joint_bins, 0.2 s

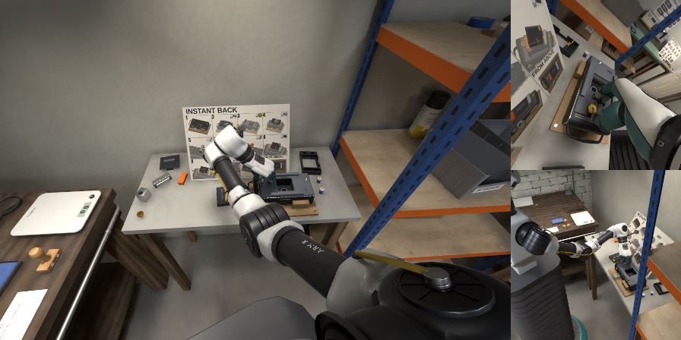R joints 45 -4 49 -36 -113 116, 526 -293 937, 0 0 -100, -52 -85 0, 6, tips 8 37 122, 24 62 125, 6 55 123, -10 43 56, -22 42 51. Torso joints 433. Base. Head -26 46. Camera 64 -38 1537, 63 -30 -72, -44 -90 0

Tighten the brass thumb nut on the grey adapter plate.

134 129 118 134 125 142 0 130 128 128 127 126 127 128 130 130 128 128 128 128 128 128 128 128 128 128 128 128
